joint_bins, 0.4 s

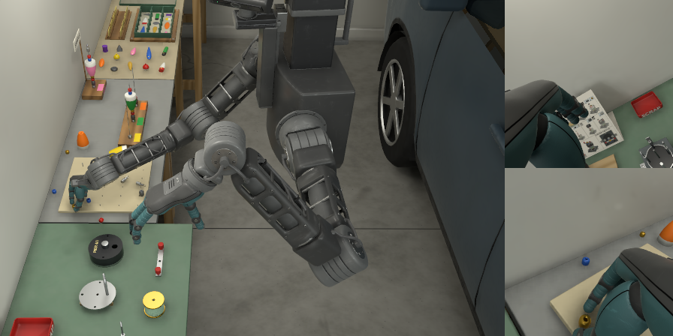R joints 39 0 -40 57 -16 -79 110, 680 -116 25, 31 14 -94, 39 -92 -1, 11, tips 15 28 124, 15 65 126, 6 44 74, -10 40 66. L joints -9 85 60 104 90 -104 10, 382 529 552, 0 0 -100, -100 0 0, 96, tips 15 12 123, 21 -106 124, 4 -106 125, -13 -107 122. Torso joints 454. Base. Camera 375 1339 1389, -14 -75 -65, -99 15 4

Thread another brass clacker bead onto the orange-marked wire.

128 129 128 129 128 128 128 0 127 134 128 129 119 128 128 128 128 128 128 128 128 128 128 128 128 128 128 255 128 128 128 128 128 128 128 128 128 128 128 128 128 128 128 128
